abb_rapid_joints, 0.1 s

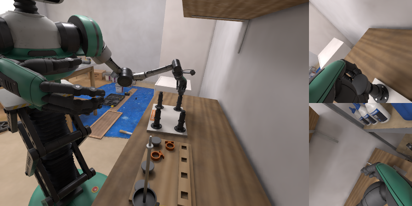R joints 17 16 -4 134 51 -71 94, 459 -52 410, 17 99 -3, 91 -17 -39, 96, tips 15 -12 123, 21 106 124, 4 106 125, -13 107 122, -28 104 102. L joints 10 39 34 86 -2 -92 54, 348 699 157, 2 0 -100, 4 -100 0, 32, tips 15 -23 124, 22 -72 125, 4 -69 125, -12 -65 122, -28 -67 109. Torso joints 317. Base. Camera 748 -215 503, -51 75 -42, 80 59 9
T_ROB_R: MoveAbsJ [17.2,15.8,-3.9,133.8,50.6,-71.0,94.3], vmax, fine, tool0;
T_ROB_R: g_MoveTo 96.0;
T_ROB_R: Set_thumb [15.0,-12.0,123.1];
T_ROB_R: Set_index [21.1,105.7,124.2];
T_ROB_R: Set_middle [4.0,106.3,125.3];
T_ROB_R: Set_ring [-12.5,106.7,121.6];
T_ROB_R: Set_little [-28.1,104.4,102.2];
T_ROB_L: MoveAbsJ [10.1,39.2,34.2,85.7,-2.0,-91.9,54.2], vmax, fine, tool0;
T_ROB_L: g_MoveTo 32.4;
T_ROB_L: Set_thumb [15.1,-23.0,123.8];
T_ROB_L: Set_index [21.5,-71.9,125.1];
T_ROB_L: Set_middle [3.8,-68.9,125.3];
T_ROB_L: Set_ring [-12.4,-65.4,121.9];
T_ROB_L: Set_little [-27.7,-67.3,109.1];
Set_torso [316.9];
Set_base [0.0,0.0,0.0];

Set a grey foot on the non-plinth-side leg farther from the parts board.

T_ROB_L: MoveAbsJ [9.8,38.6,33.9,85.1,-2.2,-90.9,54.6], vmax, fine, tool0;
T_ROB_L: g_MoveTo 17.5;
T_ROB_L: Set_thumb [16.9,-37.1,121.0];
T_ROB_L: Set_index [20.4,-62.3,123.0];
T_ROB_L: Set_middle [4.6,-63.1,124.2];
T_ROB_L: Set_ring [-12.4,-65.4,122.0];
T_ROB_L: Set_little [-27.7,-67.7,109.1];
